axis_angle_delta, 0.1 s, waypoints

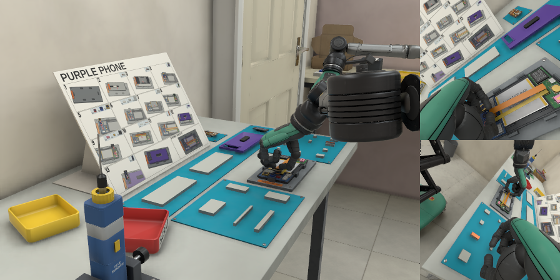R 510 -318 926, 0 -1 -100, -1 100 -1, 5, tips 18 32 106, 18 62 108, 6 43 74, -10 40 66, -21 39 60. L 538 37 871, 0 -2 -100, -100 -7 0, 0, tips 17 -36 106, 18 -57 108, 6 -44 69, -10 -41 61, -21 -40 55. Base. Camera 216 945 1263, 46 -83 -31, -87 -49 1

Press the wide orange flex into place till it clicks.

right position: 0.0 0.0 -0.1; rotation: 0.95 0.14 -0.28 0.5; gripper: 0.5; thumb: 0.0 0.0 0.0; index: 0.0 -0.1 0.0; middle: 0.0 0.0 0.0; ring: 0.0 0.0 -0.1; little: 0.0 0.0 0.0
left position: -0.1 0.0 -0.1; rotation: 0.12 0.26 0.96 1.0; gripper: 0.0; thumb: 0.0 -0.2 -0.1; index: 0.0 0.3 0.0; middle: 0.0 0.0 0.1; ring: 0.0 0.0 0.0; little: 0.0 0.0 0.0
base: 0.0 0.0 0.0
